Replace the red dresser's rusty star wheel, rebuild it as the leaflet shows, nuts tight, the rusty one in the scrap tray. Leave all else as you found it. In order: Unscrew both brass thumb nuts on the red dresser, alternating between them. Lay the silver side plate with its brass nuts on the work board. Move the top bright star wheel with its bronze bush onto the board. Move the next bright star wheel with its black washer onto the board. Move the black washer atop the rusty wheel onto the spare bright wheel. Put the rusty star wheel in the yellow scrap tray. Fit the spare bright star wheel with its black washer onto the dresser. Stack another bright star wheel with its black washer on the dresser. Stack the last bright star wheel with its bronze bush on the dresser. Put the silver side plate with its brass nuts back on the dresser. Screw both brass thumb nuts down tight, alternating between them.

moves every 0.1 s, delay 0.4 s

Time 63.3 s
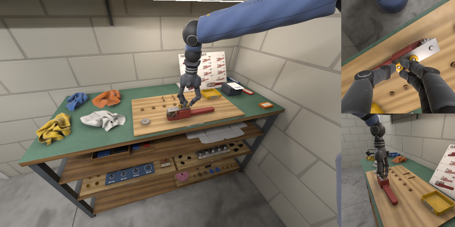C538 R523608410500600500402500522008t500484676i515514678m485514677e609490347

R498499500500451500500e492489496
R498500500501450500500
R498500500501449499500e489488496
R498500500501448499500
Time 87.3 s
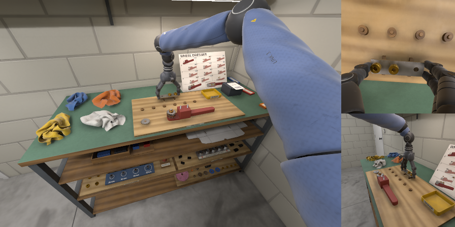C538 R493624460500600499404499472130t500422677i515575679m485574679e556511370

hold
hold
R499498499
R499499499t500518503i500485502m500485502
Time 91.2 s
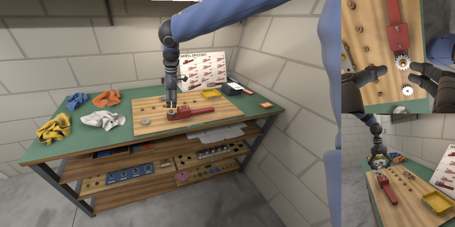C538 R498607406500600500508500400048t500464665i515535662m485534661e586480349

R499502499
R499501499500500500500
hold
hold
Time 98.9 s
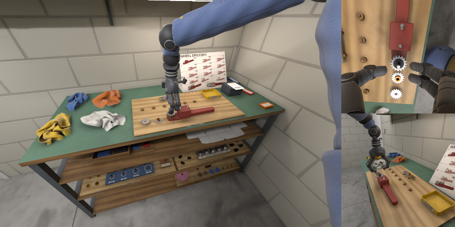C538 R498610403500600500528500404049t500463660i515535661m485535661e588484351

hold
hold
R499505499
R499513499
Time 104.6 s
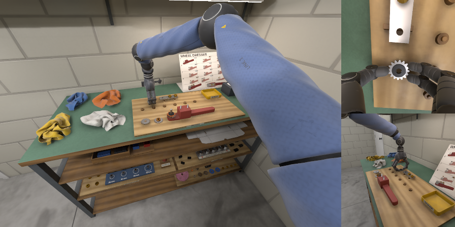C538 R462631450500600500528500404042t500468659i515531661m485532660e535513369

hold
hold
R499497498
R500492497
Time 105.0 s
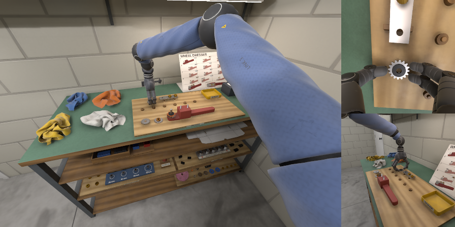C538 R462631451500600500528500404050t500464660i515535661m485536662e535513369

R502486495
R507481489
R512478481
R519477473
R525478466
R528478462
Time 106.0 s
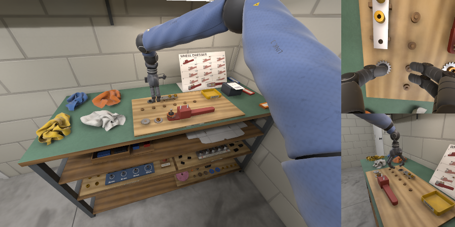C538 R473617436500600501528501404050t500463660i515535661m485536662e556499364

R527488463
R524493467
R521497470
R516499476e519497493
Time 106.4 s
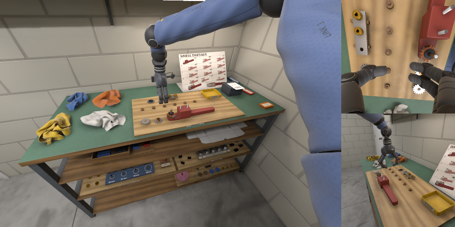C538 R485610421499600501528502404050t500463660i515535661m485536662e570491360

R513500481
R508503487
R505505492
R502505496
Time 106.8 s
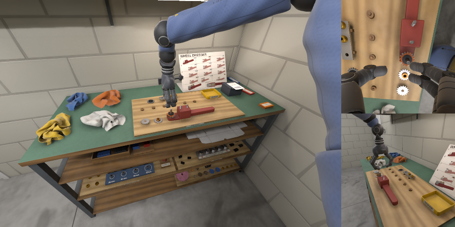C538 R494608408499600501528501404050t500463660i515535661m485536662e585488355

R500504498
R499502499
R499501499
hold
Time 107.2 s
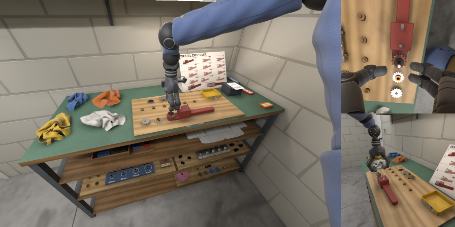C538 R498609404500600500528500404050t500463660i515535661m485536662e590487353

hold
hold
R499506499t500505499i500495499m500495499
R499514499
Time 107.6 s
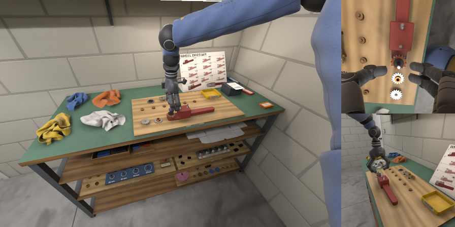C538 R498611404500600500528500404050t500463660i515535661m485536662e590488353

R499521499t500504499
R500522499t500505499i500494499m500495499
R500519498t500503499i500499499m500498499
R499512498t500504499i500498499m500497499
R499505499t500499500m500499500
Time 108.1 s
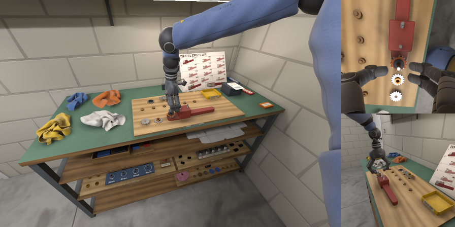C538 R498614404500600500528500404043t500467660i515532661m485533661e590490355

Rt500501499i500498499m500498499
Rt500502499i500496499m500497499
Rt500499500i500500501m500499500
Rt500501500i500499500m500499500
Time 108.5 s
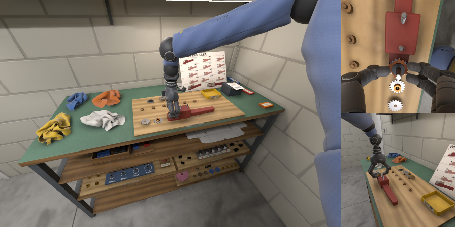C538 R498622403500600500528500404035t500471658i515529660m485529660e590495357

Rt500503501i500496501m500496501
hold
Rt500504501i500496501m500496501
Rt500504500i500495500m500495500
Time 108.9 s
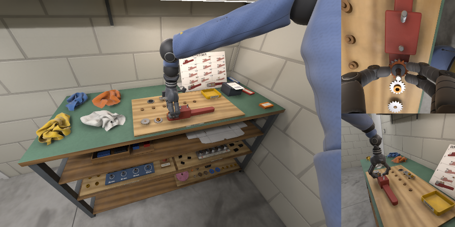C538 R498623403500600500528500404033t500471658i515527660m485527659e590495358

Ri500495500m500495500
Rt500498500i500495500m500500499
Rt500500499i500499500m500498499
Rt500503498i500499499m500498499
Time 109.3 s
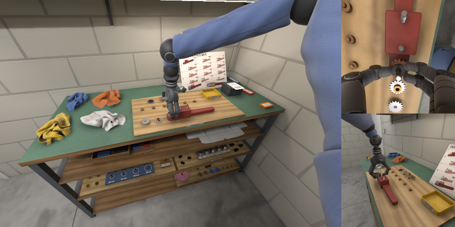C538 R498623403500600500528500404025t500476659i515523660m485523660e590495358

Rt500505498i500498498m500496499
Rt500503498
Rm500496498
hold
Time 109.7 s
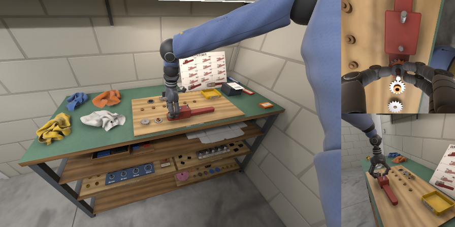C538 R498623403500600500528500404023t500475659i515520661m485522660e590495358

hold
R499492499e497495498
R499485499
R499477499
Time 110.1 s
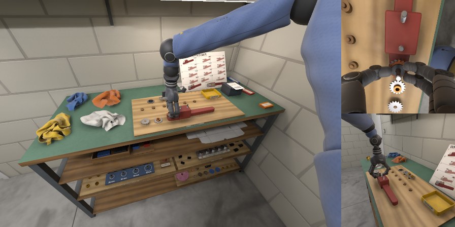C538 R498623403500600500528500404023t500475658i515520660m485522660e590495358

R498474499t500504498
R497477499m500496498
R493482498
R486488495500500499500t500505498i500497499m500495498
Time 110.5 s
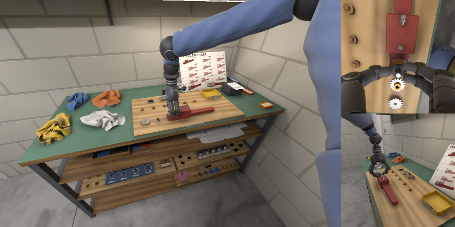C538 R498618403500600500528500404023t500475658i515520660m485522660e590492356

R477493492
R467499489e474499507
R460504487e469502509
R455508486e465506511
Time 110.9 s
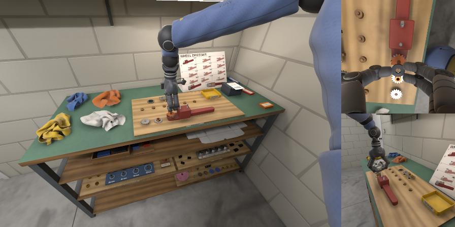C538 R496611403500600500528500404023t500475658i515520660m485522660e590489354

R454511486e464510512
R459512487e467510511
R464512488e471511510
R472512491e478511508
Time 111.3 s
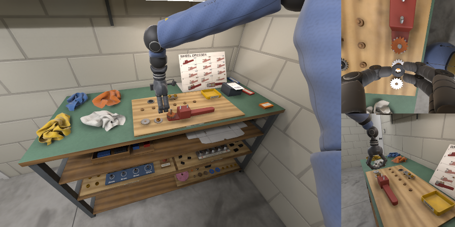C538 R482612399501600500528500404023t500475659i515520660m485522660e579488356

R480513493
R488513496
R494511498
R498508499
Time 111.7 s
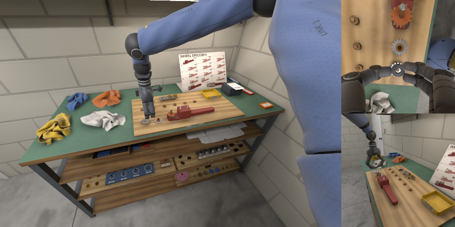C538 R465618393501600500528500404023t500475659i515520660m485522660e562492361

R499505498
R499502499
R499501499
hold
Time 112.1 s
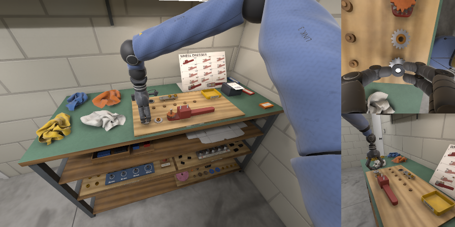C538 R461623392501600500528500404023t500475659i515520660m485522660e559495362

hold
R500499499
hold
hold
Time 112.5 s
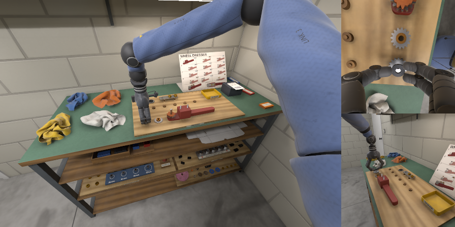C538 R461624392500600500528500404023t500475659i515520660m485522660e559496363

hold
R500503499
R501508499
R501509500
R500507500
hold
R499500498
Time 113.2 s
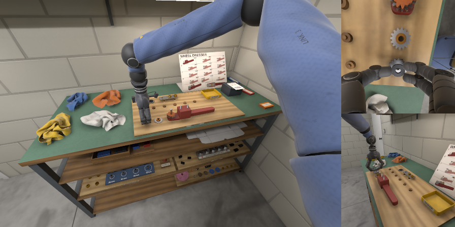C538 R462625392500600500528500404023t500475659i515520660m485522660e559496363

hold
hold
Rt500503499i500498500m500496498
Rt500501500i500499500m500499500
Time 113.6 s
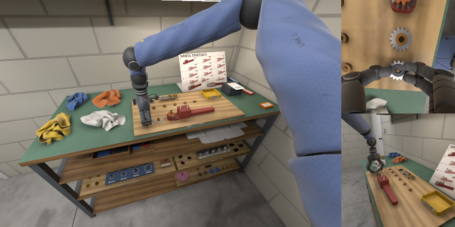C538 R462628393500600500528500404023t500475659i515520660m485522660e559498364

Rt500499500i500501500m500501500
Rt500498500i500503500m500503500
Rt500496500i500504500m500504500
R499498499i500506500m500504500
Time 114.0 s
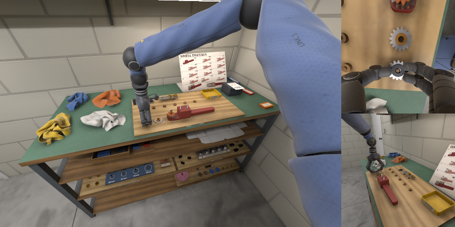C538 R462628392500600500528500404023t500475659i515520660m485522660e560499364

hold
hold
hold
Rt500501500
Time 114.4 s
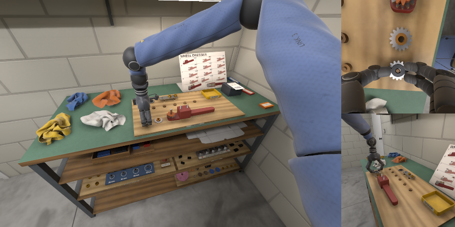C538 R462628392500600500528500404030t500472659i515523660m485525660e560498364

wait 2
R500498499
R501492499
R503485500
R510478502e510487493
R518473504t500496500i500504500m500504500
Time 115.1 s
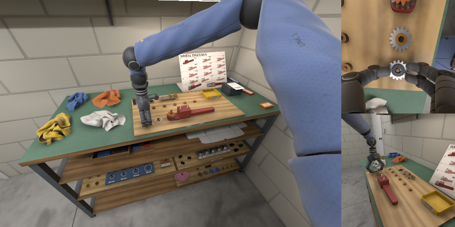C538 R462628392500600500528500404032t500472659i515526660m485527660e559498364

R527470507t500491501i500509501m500509501
R535470509m500508501
R540474512
R542479512e534490488
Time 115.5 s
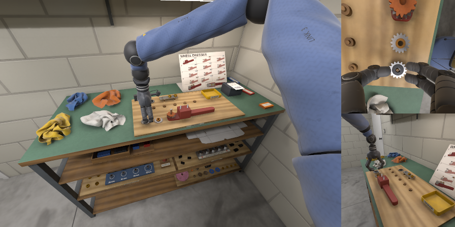C538 R465621393500600500528500404032t500472659i515526660m485527660e562495362

R539487511e530493489
R534493510
R528498508
R523500506
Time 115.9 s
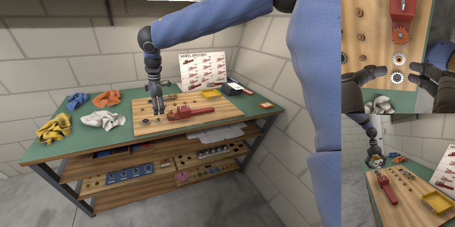C538 R481610398500600500528500404049t500464660i515535661m485535661e575489357

R515502503
R508504501
R502505500
R500504499
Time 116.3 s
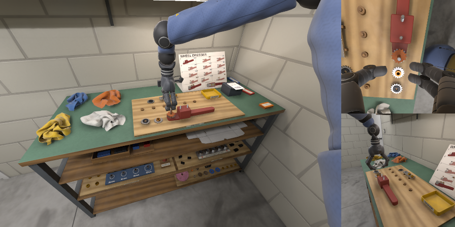C538 R495608403500600500528500404049t500463660i515535661m485535661e587487353

R499502499
R499501499
hold
hold
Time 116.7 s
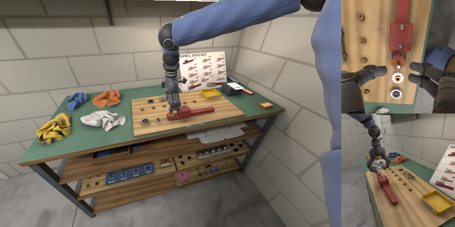C538 R498610404500600500528500404049t500463660i515535661m485535661e590488353

hold
R499504499
R499510499
R499516499e499509506
R499519499e499510507
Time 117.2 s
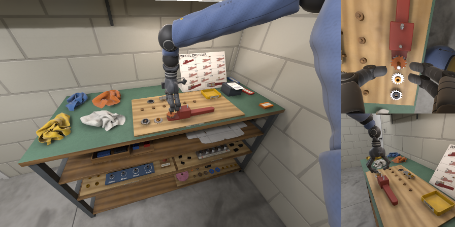C538 R498611404500600500528500404049t500463660i515535661m485535661e590489354

R500518499
R500516499
R499512499
R499507499
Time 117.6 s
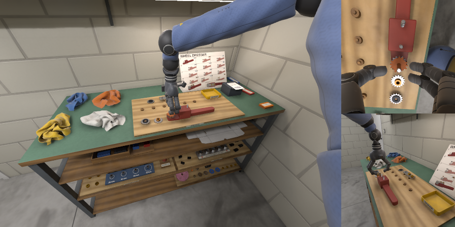C538 R498616404500600500528500404049t500463660i515535661m485535661e590491355

hold
R499500499
R499499499t500504499i500496499m500496499
Rt500505499i500495499m500495499
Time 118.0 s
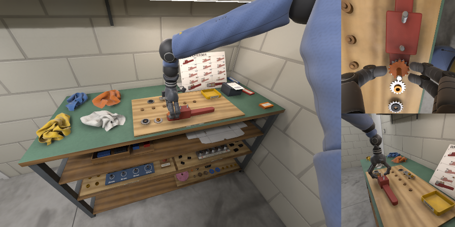C538 R498624404500600500528500404049t500463660i515535661m485535661e589495358

hold
Rt500503499i500494499m500494499
Rt500503500i500498500m500499500
Rt500504499i500498499m500498499
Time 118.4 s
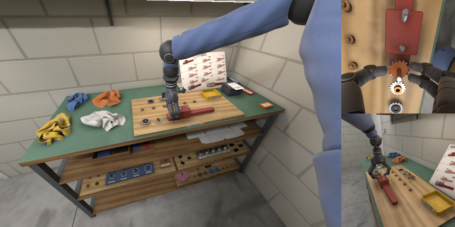C538 R498624404500600500528500404046t500465659i515533661m485533661e589495358

Rt500506498i500496498m500496498
Rt500508497i500494498m500494498
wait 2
R499492499
R499484499
R499475498
R500471499e501486491
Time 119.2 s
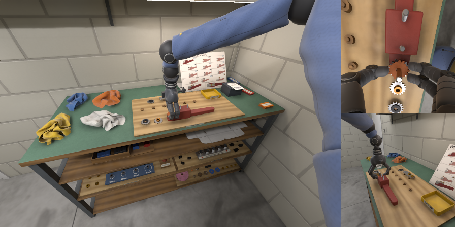C538 R498624404500600500528500404041t500468659i515531661m485532661e589495358

R501471500e501486491
R503475502e502490493
R508481508500504500500e505495495
R514486514500508500500e508499497
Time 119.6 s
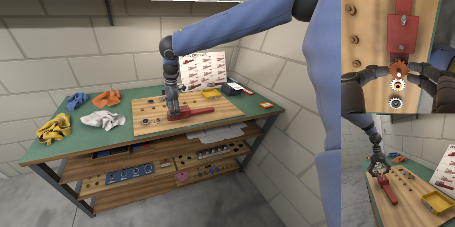C538 R498617403500600500528500404041t500468659i515531661m485532661e590491355

R523491521500509500500e511503498
R530496526500509500500e512506500
R535499531500509500500e513509501
R537500534500509500500e511510502
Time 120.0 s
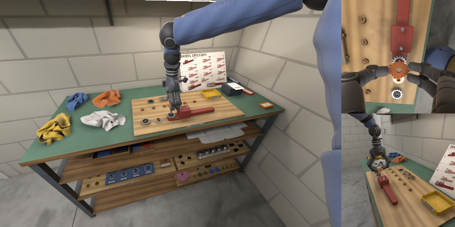C538 R500608405500600500526500404041t500468659i515531661m485532661e592487353

R538502536500509499500e510511503
R538502535501509499500e508511504
R538503535501510499500e507511504
R538503534501510500500e505512505
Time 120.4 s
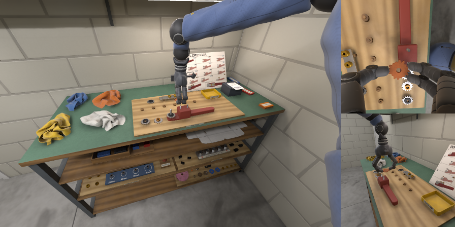C538 R512606417500600500513500401041t500468659i515531661m485532661e597489351

R538502535501509499500
R538502535501509499500
R537503535501509499500
R538503535501509499500
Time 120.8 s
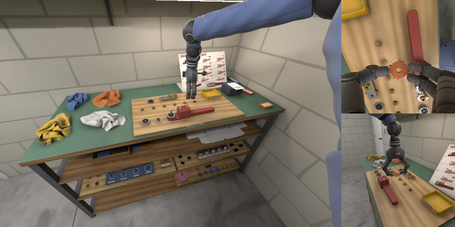C538 R529608432500600499499499400041t500468659i515531661m485532661e601493352

R538502535501509499500
R537502534501509500500e490515512
R537503533501509500500
R534502532501509499500
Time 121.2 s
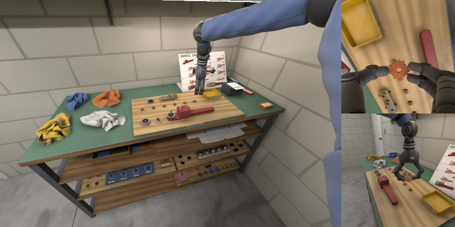C538 R547610450500600499484499401041t500468659i515531661m485532661e601499356

R530502528501510499500
R525502524501509499500
R520504518501509499500
R514506513501509499500
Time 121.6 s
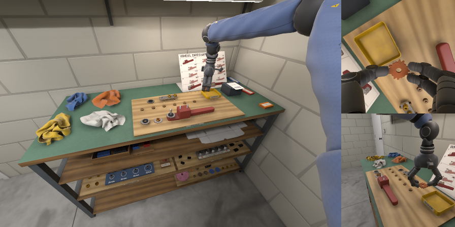C538 R562612463499600499472499404041t500468659i515531661m485532661e598503359

R508509507501510499500
R503509503501509499500
R500508500
R499504499
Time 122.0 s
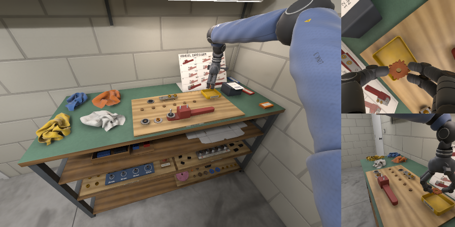C538 R574614474499600499458499409041t500468659i515531661m485532661e591512365

R499501498501500500500
R499500498
hold
hold
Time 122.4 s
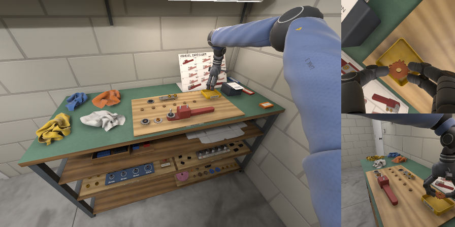C538 R576618476500600499449500414041t500468659i515531661m485532661e591515366

hold
hold
hold
hold
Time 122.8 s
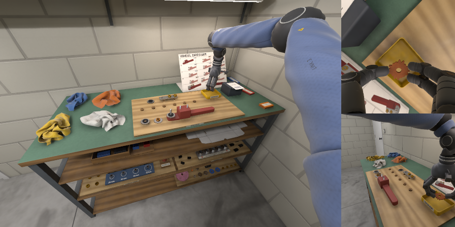C538 R576619476500600500449500414041t500468659i515531661m485532661e593515366

hold
R499502497
R499506496500501500500
R500510496
R500511496
R500510497
R500506498
R499502499
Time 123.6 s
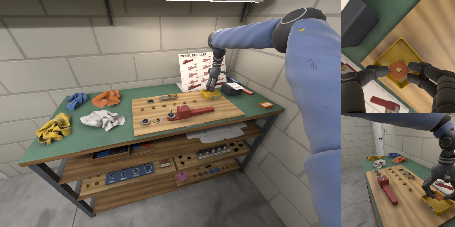C538 R576622476500600500448500414041t500468659i515531661m485532661e594516366

hold
R499498498
hold
Rt500506497i500495498m500495498
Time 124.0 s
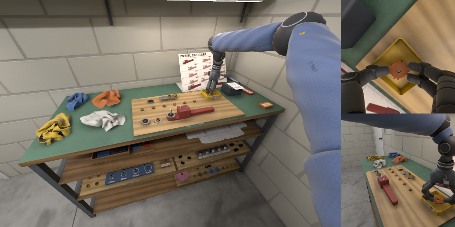C538 R576626475500600500448500414041t500468659i515531661m485532661e595518366

Rt500502499i500498499m500498499
Rt500499500i500501500m500501500
R499497499t500498500i500502500m500502500
Rt500496500i500504500m500504501
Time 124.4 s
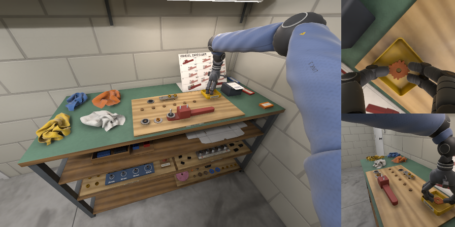C538 R576626475500600500448500414041t500468659i515531661m485532661e596518366

Rt500496501i500504501
hold
hold
hold
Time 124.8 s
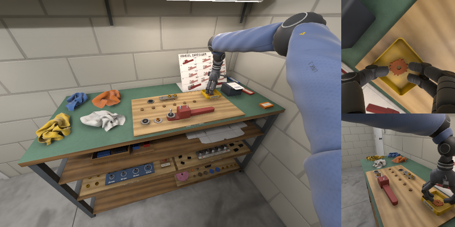C538 R576626475500600500448500414043t500467659i515532661m485533661e596518366

hold
R499497498
R499491498
R499483498
R499474498
R499469498
R499470498
